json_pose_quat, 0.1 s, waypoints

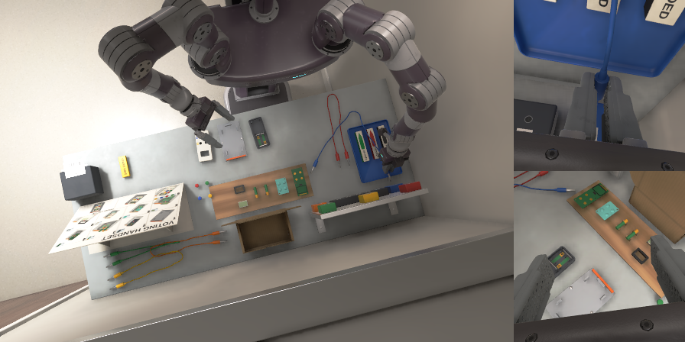R 264 -194 288, 53 57 -63, 82 -52 23, 94. L 481 391 69, 46 2 -89, -4 100 0, 12. Base. Camera 503 -141 1396, -8 3 -100, 19 98 1
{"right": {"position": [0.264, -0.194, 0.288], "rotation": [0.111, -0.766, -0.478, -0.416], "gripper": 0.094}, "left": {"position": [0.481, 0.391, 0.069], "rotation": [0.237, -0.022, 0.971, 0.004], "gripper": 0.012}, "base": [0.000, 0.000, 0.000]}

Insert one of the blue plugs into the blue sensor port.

{"right": {"position": [0.264, -0.193, 0.288], "rotation": [0.111, -0.765, -0.478, -0.417]}, "left": {"position": [0.496, 0.390, 0.071], "rotation": [0.235, -0.022, 0.972, 0.005], "gripper": 0.000}, "base": [0.000, 0.000, -0.001]}
